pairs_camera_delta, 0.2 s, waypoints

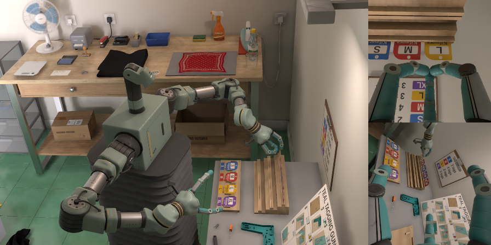R 81 253 1618, 66 -28 70, 71 -9 -70, 142, tips 0 -82 147, 71 41 147, -71 41 147. L 435 122 2041, 73 61 31, -24 -19 95, 4, tips 0 9 133, 8 -5 133, -10 -6 147. Base. Camera 1383, -8 -83 -55

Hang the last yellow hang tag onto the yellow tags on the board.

R: position x=+0 y=+0 z=+0 rotation rx=+0.1 ry=+0.0 rz=+0.0 | L: position x=+12 y=+19 z=+13 rotation rx=+0.1 ry=+1.1 rz=-2.4 grip=-1 thumb thumb_x=+0 thumb_y=+0 thumb_z=+0 index index_x=+0 index_y=+0 index_z=-1 middle middle_x=+0 middle_y=+0 middle_z=+0 | base forward=+0 left=+0 turn_left=+0.0
